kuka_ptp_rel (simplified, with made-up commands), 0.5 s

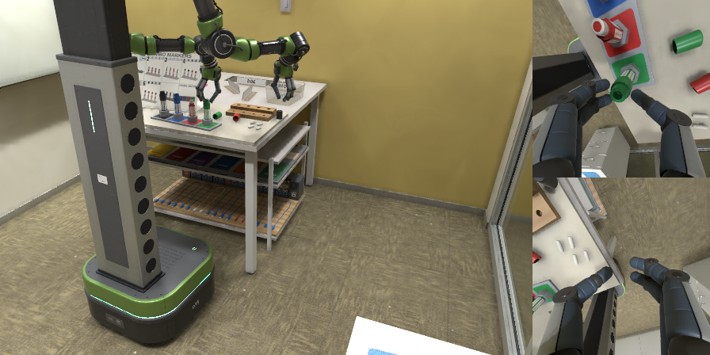R joints 33 12 80 38 -103 76, 483 -405 937, 0 0 -100, -25 -97 0, 24, tips 0 -21 145, 12 20 147, -12 20 147. L joints -42 6 82 -8 -63 -162, 406 -68 896, -22 11 -97, 87 -43 -24, 27, tips 0 22 145, 12 -24 147, -12 -20 146. Torso joints 807. Base. Camera -1124 -1146 1437, 80 40 -45, 46 -89 2

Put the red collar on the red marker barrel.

R: PTP_REL {A1 -0.01, A2 0.06, A3 -0.11, A4 -0.01, A5 0.03, A6 -0.01}
R: GRIP(23.5)
L: PTP_REL {A1 6.67, A2 -2.14, A3 4.77, A4 -5.89, A5 3.71, A6 7.29}
L: GRIP(49.6)
L: SET_thumb({thumb_x 0.0, thumb_y 9.5, thumb_z -0.1})
L: SET_index({index_x 0.0, index_y -6.6, index_z -1.2})
L: SET_middle({middle_x 0.0, middle_y -10.9, middle_z -0.1})
